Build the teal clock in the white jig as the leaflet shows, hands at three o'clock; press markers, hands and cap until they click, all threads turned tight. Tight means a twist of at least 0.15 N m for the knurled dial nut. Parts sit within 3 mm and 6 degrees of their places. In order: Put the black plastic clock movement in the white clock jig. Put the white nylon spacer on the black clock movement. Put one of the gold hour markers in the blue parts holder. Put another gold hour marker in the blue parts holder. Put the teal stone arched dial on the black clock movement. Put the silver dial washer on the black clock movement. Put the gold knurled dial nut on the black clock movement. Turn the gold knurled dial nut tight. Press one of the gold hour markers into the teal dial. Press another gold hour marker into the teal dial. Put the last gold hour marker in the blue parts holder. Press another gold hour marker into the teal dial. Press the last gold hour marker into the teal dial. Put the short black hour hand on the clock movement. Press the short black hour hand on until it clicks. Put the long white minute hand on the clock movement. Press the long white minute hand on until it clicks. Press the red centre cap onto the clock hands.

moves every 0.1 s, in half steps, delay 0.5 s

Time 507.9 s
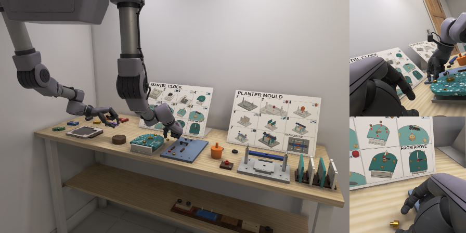C517 R496623559470587540587508549014t515526624i522566625m505543574r489540566l473538559e464538462 L425607560564576490426559468006t515468624i522439625m505456574r489460566l473462559e362537497

hold
R500504500
R498502499
Rt499501500
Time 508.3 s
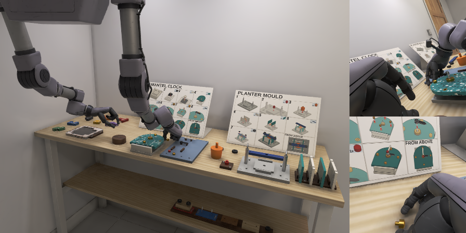C517 R495626561470587540587508549014t515526624i522566625m505543574r489540566l473538559e465538467 L425607560564576490426559468006t515468624i522439625m505456574r489460566l473462559e362537497

Rt499502500i500499500
Rt499505500i499496500
hold
Rt500505500i500495500
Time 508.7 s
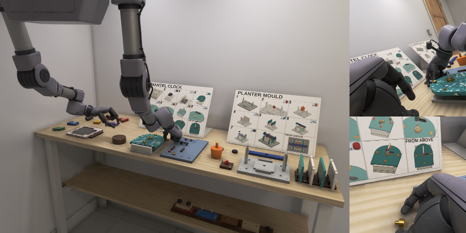C517 R495627561470587540587508549014t516526624i522566625m505543574r489540566l473538559e466538467 L425607560564576490426559468006t515468624i522439625m505456574r489460566l473462559e362537497

Rt500506500i500495500
Rt499507499i499495500
Rt499508499i499495500
Rt499508499i499495500
Rt499508499i499495500
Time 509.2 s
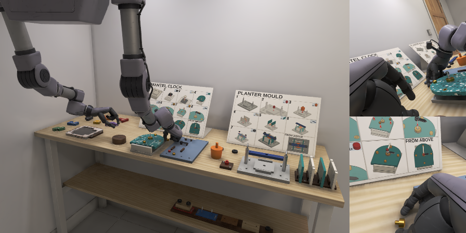C517 R495627561469586540587508549011t516527625i522562626m505543574r489540566l473538559e466538467 L425607560564576490426559468006t515468624i522439625m505456574r489460566l473462559e362537497

Rt499509499i499494500
Ri500499500
Rt500509498i500495498
Rt500513496i499491496m500500497r500500498l500500498
